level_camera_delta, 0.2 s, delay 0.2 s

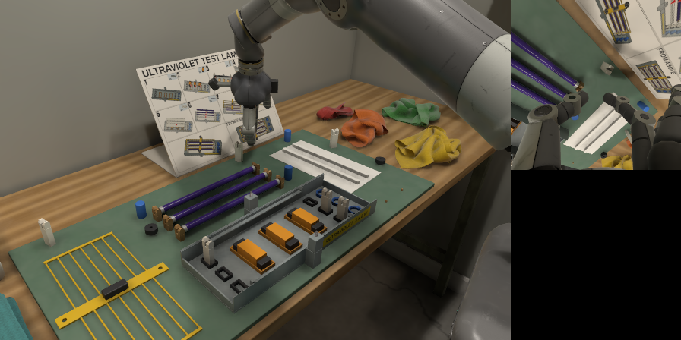R -3 442 960, 2 99 16, 10 -17 98, 26, tips 0 -25 176, 30 124 157, 0 24 178, -30 125 157. Base. Camera 565, 1 50 86, 100 -1 0

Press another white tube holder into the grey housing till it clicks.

R471506536503540500501t500500500i500500500m500500500r500499500 B500500500
